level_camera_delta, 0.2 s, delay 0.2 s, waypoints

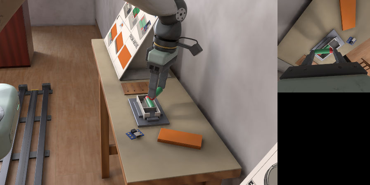R 69 416 799, -10 99 -3, -43 -7 -90, 64. Camera 490, 2 47 88, 100 -4 0

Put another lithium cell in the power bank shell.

R470502502495437493492
